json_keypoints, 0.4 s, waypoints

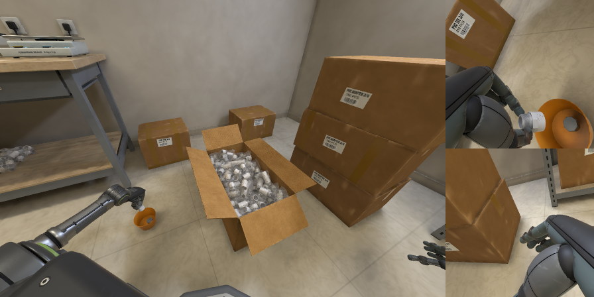R 626 -567 324, 51 59 -63, 67 -73 -15, 114, tips 18 -13 147, 25 124 148, 5 125 149, -15 125 145, -33 123 122. L 442 692 179, -13 21 -97, -96 -26 7, 10, tips 18 -37 148, 18 -75 149, 8 -54 74, -12 -51 67, -26 -49 61. Camera 134 33 955, 76 31 -57, 37 -93 0
{"right": {"points": [565.1, -638.1, 399.4, 581.1, -518.0, 334.3, 670.5, -616.0, 314.0], "thumb": [17.8, -12.6, 147.0], "index": [25.1, 124.1, 148.4], "middle": [4.7, 124.6, 149.1], "ring": [-14.9, 125.1, 144.7], "little": [-33.4, 122.9, 122.4]}, "left": {"points": [456.6, 666.8, 295.8, 427.1, 688.4, 180.5, 456.1, 696.3, 178.5], "thumb": [18.2, -36.7, 147.7], "index": [18.4, -75.3, 149.1], "middle": [7.8, -53.9, 74.3], "ring": [-11.7, -51.1, 66.5], "little": [-25.9, -49.4, 60.7]}}

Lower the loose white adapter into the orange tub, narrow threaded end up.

{"left": {"points": [464.4, 652.5, 251.7, 425.9, 706.6, 151.2, 444.2, 714.6, 150.5], "thumb": [19.2, -49.0, 144.6], "index": [20.1, -63.2, 145.9], "middle": [7.7, -53.9, 74.2], "ring": [-11.8, -51.4, 66.2], "little": [-25.0, -48.6, 61.1]}}
